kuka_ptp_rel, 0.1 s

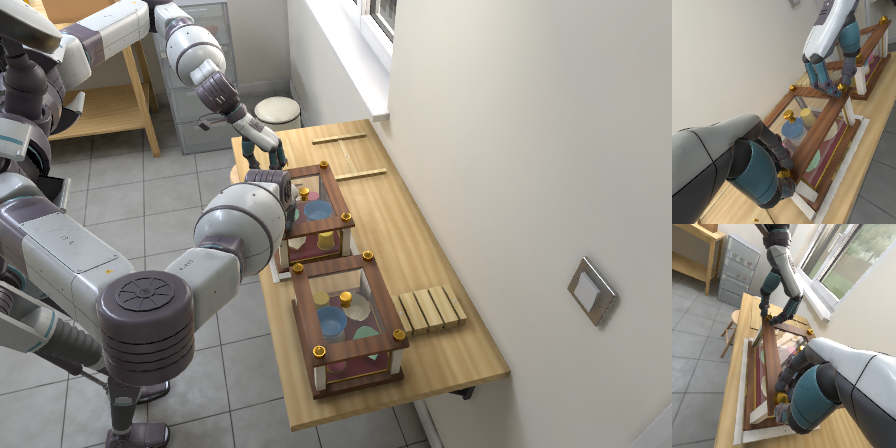R joints 126 59 -114 125 83 -38 7, 586 -118 165, 0 0 -100, 48 88 0, 12, tips 19 39 153, 34 75 154, 9 69 153. L joints 116 58 -102 134 50 -59 59, 578 113 167, 0 0 -100, -88 47 0, 13, tips 23 -40 153, 34 -73 154, 9 -74 154. Torso joints 461. Base. Camera 473 -1040 1067, 19 69 -70, 97 -25 1

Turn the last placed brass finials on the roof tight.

R: PTP_REL {A1 -0.29, A2 0.12, A3 0.31, A4 0.67, A5 -3.12, A6 -0.95, A7 5.00}
R: GRIP(0.0)
R: SET_thumb({thumb_x -0.3, thumb_y -2.9, thumb_z 1.0})
R: SET_index({index_x 0.2, index_y 1.7, index_z 0.4})
R: SET_middle({middle_x 0.3, middle_y 1.5, middle_z 0.6})
L: PTP_REL {A1 0.25, A2 0.33, A3 -0.22, A4 -0.46, A5 1.65, A6 1.67, A7 -3.72}
L: GRIP(0.0)
L: SET_thumb({thumb_x 0.4, thumb_y -2.8, thumb_z -1.4})
L: SET_index({index_x -0.3, index_y 1.5, index_z -1.0})
L: SET_middle({middle_x -0.3, middle_y 1.6, middle_z -0.7})
